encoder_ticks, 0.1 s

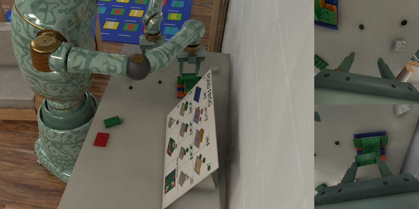R joints 98 2 -81 63 -138 116 96, 592 7 851, -1 -1 -100, 97 25 -1, 56. L joints 99 36 -95 124 113 -103 37, 419 117 813, 0 -1 -100, -99 -11 0, 67. Torso joints 200. Base. Camera 633 -1115 1790, -11 69 -71, 99 16 0
3164,2073,1121,2760,473,3373,3143,56,3178,2462,965,3458,3337,879,2466,67,200,0,0,2048

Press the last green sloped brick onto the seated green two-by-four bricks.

3149,2021,1127,2662,453,3344,3192,46,3178,2462,965,3458,3337,879,2466,67,200,0,0,2048
